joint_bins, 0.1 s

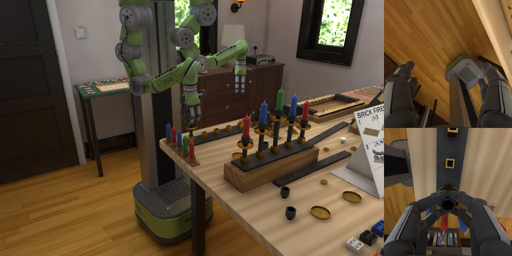R joints -20 -23 31 109 109 161 131, 347 -99 112, 0 0 -100, 100 -4 0, 0, tips 20 -6 144, 18 5 144, -18 9 144, -18 -7 144. L joints 80 -48 70 87 53 -139 108, 129 464 127, 0 0 -100, 70 -71 0, 126, tips 18 74 147, 18 -74 147, -18 -74 147, -18 74 147. Torso joints 746. Base. Camera 1305 -827 599, -73 56 -40, 61 79 -2

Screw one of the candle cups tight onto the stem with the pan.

128 126 131 124 134 121 133 87 128 125 128 128 131 128 128 131 128 128 125 128 128 132 121 131 129 127 129 255 128 128 128 128 128 128 128 128 128 128 128 128 130 128 128 128
